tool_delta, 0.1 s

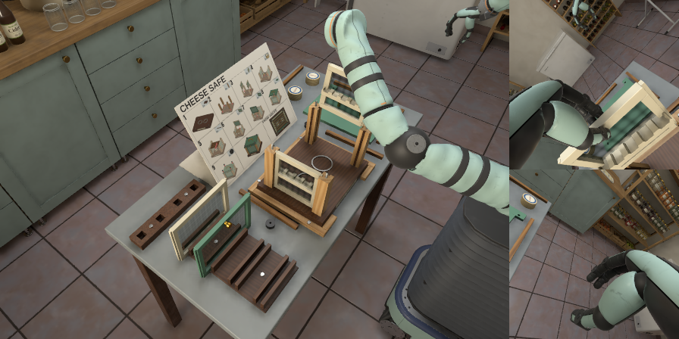R 660 640 1129, 0 100 -1, -47 0 88, 41, tips 13 13 104, 20 66 105, 5 66 105. L 259 586 835, -2 100 5, -59 2 -81, 7, tips 13 -29 104, 20 -48 106, 6 -49 105. Base. Camera 917, 0 76 65, 100 0 0

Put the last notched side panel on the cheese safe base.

R500500500500500500501t500499500i500501500m500500500 L501500505500500500493t502484494i498509497m499506497 B500500500
